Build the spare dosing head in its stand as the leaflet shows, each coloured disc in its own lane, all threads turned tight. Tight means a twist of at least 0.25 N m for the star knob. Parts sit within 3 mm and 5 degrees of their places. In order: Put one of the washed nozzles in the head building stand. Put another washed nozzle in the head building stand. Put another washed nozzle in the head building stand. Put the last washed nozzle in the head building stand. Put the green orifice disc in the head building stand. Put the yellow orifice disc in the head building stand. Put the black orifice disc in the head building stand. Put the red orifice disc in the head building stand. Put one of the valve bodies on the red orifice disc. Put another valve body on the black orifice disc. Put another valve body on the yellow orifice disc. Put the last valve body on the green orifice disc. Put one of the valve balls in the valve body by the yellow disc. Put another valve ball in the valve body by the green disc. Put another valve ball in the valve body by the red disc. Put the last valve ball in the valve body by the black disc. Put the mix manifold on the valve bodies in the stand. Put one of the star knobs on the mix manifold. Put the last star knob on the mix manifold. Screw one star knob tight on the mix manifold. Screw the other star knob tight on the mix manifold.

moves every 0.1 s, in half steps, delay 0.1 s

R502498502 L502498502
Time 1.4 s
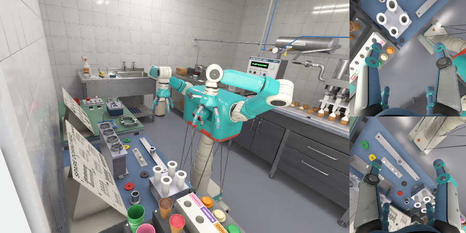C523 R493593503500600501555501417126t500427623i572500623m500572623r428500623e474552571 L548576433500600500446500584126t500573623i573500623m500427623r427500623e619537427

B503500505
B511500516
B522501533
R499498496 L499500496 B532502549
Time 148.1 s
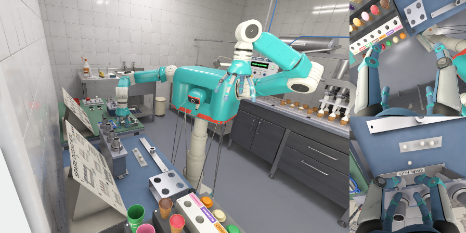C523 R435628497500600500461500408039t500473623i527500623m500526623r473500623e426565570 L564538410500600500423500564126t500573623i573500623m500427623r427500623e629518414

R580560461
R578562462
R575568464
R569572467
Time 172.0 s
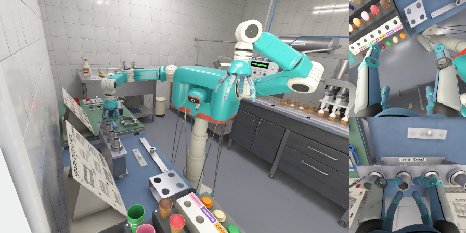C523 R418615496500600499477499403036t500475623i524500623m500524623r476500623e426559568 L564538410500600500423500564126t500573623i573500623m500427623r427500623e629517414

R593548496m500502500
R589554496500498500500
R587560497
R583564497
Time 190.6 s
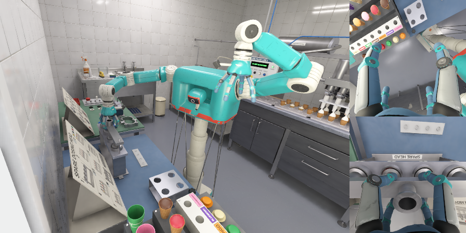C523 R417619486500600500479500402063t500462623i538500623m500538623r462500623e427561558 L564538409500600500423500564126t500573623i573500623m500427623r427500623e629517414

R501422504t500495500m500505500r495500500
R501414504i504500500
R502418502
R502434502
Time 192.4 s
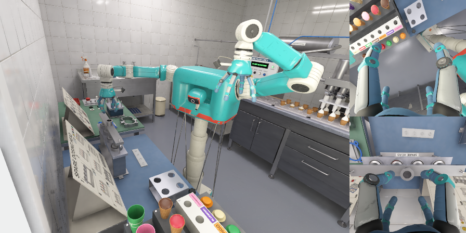C523 R416594482500600499480499402073t500457623i543500623m500543623r457500623e424550552 L565537408500600499422500562126t500573623i573500623m500427623r427500623e629518413

R498502488500498500500 L498502490 B542502551
B545502556
B542502550
B530504528
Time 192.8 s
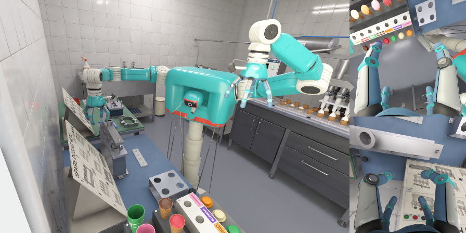C523 R415595441500600500498500400073t500457623i543500623m500543623r457500623e411550514 L574538395500600500412500548126t500573623i573500623m500427623r427500623e637518411

B514506504
R502494512 L502494510
hold
R501496504
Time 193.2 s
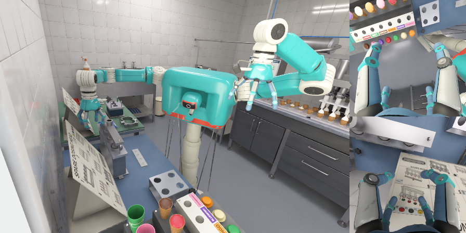C523 R414595439500600500499500400073t500457623i543500623m500543623r457500623e409550510 L573537392500600500412500548126t500573623i573500623m500427623r427500623e636518409

L501502494
hold
R501496504
hold
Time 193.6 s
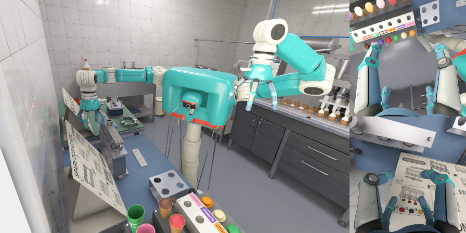C523 R414595438500600500499500400073t500457623i543500623m500543623r457500623e410550511 L573538392500600500412500548126t500573623i573500623m500427623r427500623e636518409

hold
hold
R490502514500510500500t500504500i496500500m500496500r504500500 B500500500
R478506534500522500500t500505500i495500500m500495500r505500500
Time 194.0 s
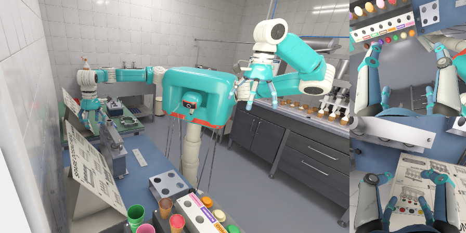C523 R414595439500600500498500400073t500457623i543500623m500543623r457500623e410550511 L573538392500600500412500548126t500573623i573500623m500427623r427500623e636518409

R465520557500536500500
R455538569502548500500t500505500i495500500m500495500r505500500
R448550572502552500500t500504500i495500500m500495500r505500500
R447552577500554500500t500507499i489500498m500490498r510500498
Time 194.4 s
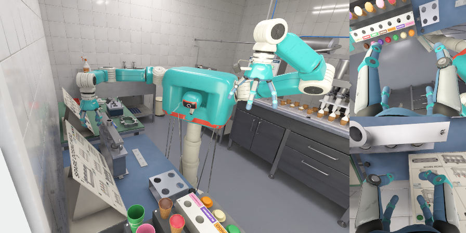C523 R404603454500600500464500407060t500463623i537500623m500537623r463500623e406552526 L573538392500600500412500548126t500573623i573500623m500427623r427500623e636518409

R447552581500554500500t500502500i498500500m500498500r502500500
R448554582500556500500t500507499i490500498m500490498r510500498
R447554579500556500500t500499501i503500501m500502501r498500501
R447554577500554500500
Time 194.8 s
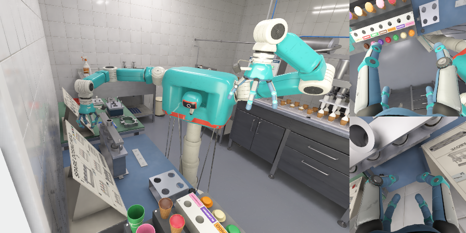C523 R393616471500600500429500430048t500469622i530500622m500530622r470500622e404554542 L574538392500600500412500548126t500573623i573500623m500427623r427500623e636518409

R447554577500554500500m500505501
R449554576500554500500t500498500e505496550
R449558576500554500500e506496544
R448560574500552500500
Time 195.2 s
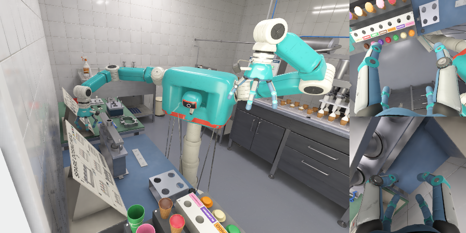C523 R381628488500600500407500464055t500466623i534500623m500534623r466500623e405554552 L574538392500600500412500548126t500573623i573500623m500427623r427500623e636517409

R452566572500548500500
R455572567500546500500
R460580558498540500500
R466586549498534500500
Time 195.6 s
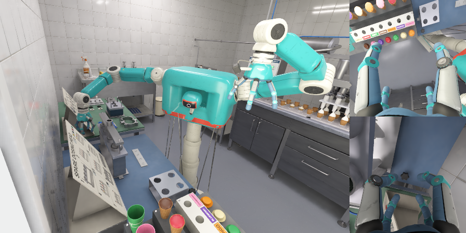C523 R371645502500600500400500498056t500465623i534500623m500535623r466500623e406559557 L574538392500600500412500548126t500573623i573500623m500427623r427500623e636517409

R476592537500526500500
R484592525500516500500
R492574514500508502500
R499552504
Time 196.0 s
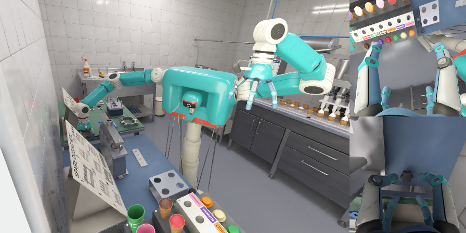C523 R367664508500600500401500512056t500465623i534500623m500535623r466500623e408571554 L573538392500600500412500548126t500573623i573500623m500427623r427500623e636517409

R502528500
R500510500500500500500
R500502502
hold
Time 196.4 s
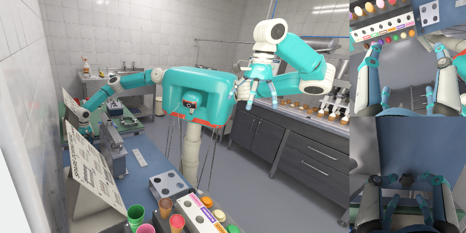C523 R367668508500600500401500513056t500465623i534500623m500535623r466500623e409574552 L574538392500600500412500548126t500573623i573500623m500427623r427500623e636517409

hold
R500498500
hold
hold
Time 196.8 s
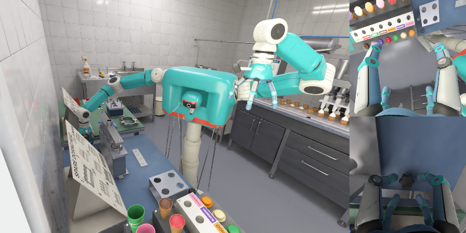C523 R368668508500600500401500513056t500465623i534500623m500535623r466500623e409575552 L574538392500600500412500548126t500573623i573500623m500427623r427500623e636517409

hold
hold
R502514502t500505500i495500500m500496500r505500500
R503530504
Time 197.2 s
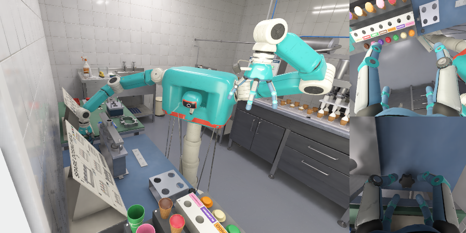C523 R367669508500600500401500513056t500465623i534500623m500535623r466500623e409575552 L574538392500600500412500548126t500573623i573500623m500427623r427500623e636517409

R503534504500502500500t500505500i495500500m500496500
R500526502t500505500i495500500m500496500r505500500
R502514502t500505500i495500500m500496500r505500500
Rt500505500i495500500m500496500
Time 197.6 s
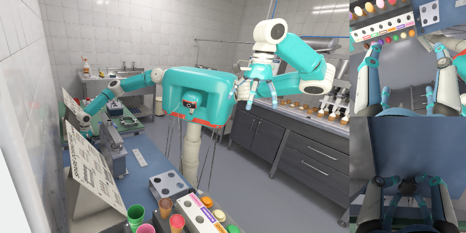C523 R368676508500600500401500513043t500473623i528500623m500529623r472500623e410580549 L574538392500600500412500548126t500573623i573500623m500427623r427500623e636517409

R500498502t500505500i495500500m500496500r505500500
Rt500505500i495500500m500496500r505500500
Rt500505500i495500500m500496500
Rt500505500i495500500m500496500r505500500
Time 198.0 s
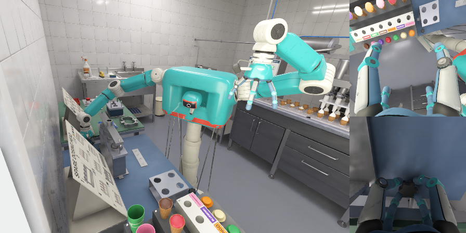C523 R368676508500600500401500513034t500478623i523500623m500525623r477500623e410580549 L574538392500600500412500548126t500573623i573500623m500427623r427500623e636517409

Rt500501500i499500500m500499500r501500500
Rt500505497i491500496m500492497r509500496
R500494502t500510495i484500493m500485494r516500493e496492501
R500474502t500514493i479500490m500480491r521500490e489476506
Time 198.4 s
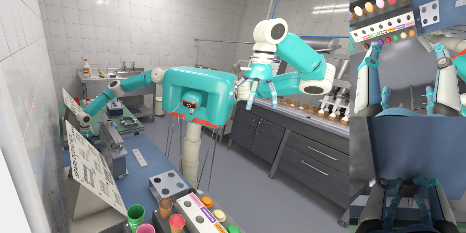C523 R368676508500600500401500513031t500479623i522500623m500524623r478500623e410579549 L574538392500600500412500548126t500573623i573500623m500427623r427500623e636517409

R500446500i480500490
R500416500m500482492
R500398502r519500491
R502388502
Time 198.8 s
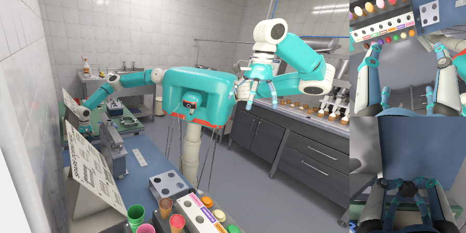C523 R368660508500600500401500513030t500480623i521500623m500523623r478500623e407567555 L574538392500600500412500548126t500573623i573500623m500427623r427500623e636518409

R502386502
R502386502
R500384500
R500386502
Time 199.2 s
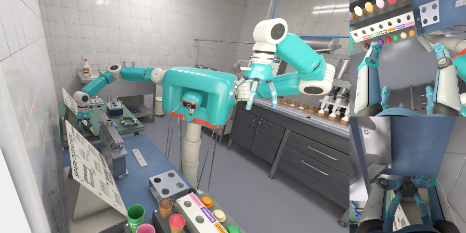C523 R368635508500600500401500514030t500480623i521500623m500523623r478500623e407552562 L574538392500600500412500548126t500573623i573500623m500427623r427500623e636518409

R500388502
R502390500
R502396502
R500418502
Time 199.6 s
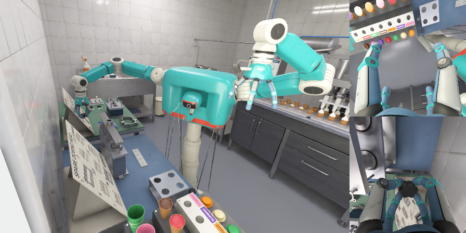C523 R368615508500600500401500514030t500480623i521500623m500523623r478500623e408543565 L574538392500600500412500548126t500573623i573500623m500427623r427500623e636518409

R500442502
R500470502
hold
R500496500500498500500
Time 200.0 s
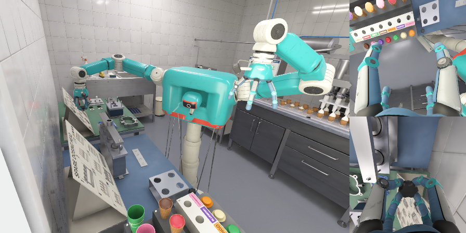C523 R368604508500600500401500514030t500480623i521500623m500523623r478500623e410538566 L574538392500600500412500548126t500573623i573500623m500427623r427500623e636518409

hold
R500498502500500500500
B500500499
B496500491
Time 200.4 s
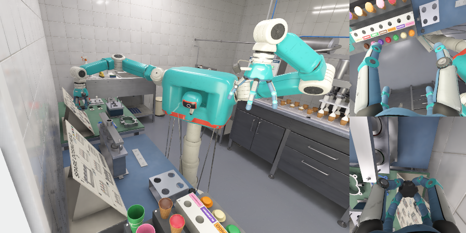C523 R368604508500600500401500513030t500480623i521500623m500523623r478500623e410538566 L574538392500600500412500548126t500573623i573500623m500427623r427500623e636518409

B488500475
B481500457
R504494511 L504494511 B476499445
L501496506 B474498436
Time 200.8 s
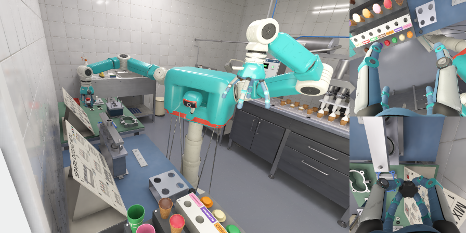C523 R373604532500600500403500522030t500480623i521500623m500523623r478500623e420537585 L567538397500600500417500556126t500573623i573500623m500427623r427500623e630518407

R500500500 B473497429
L495500497 B475497429
L500498500 B480496437
B486494449
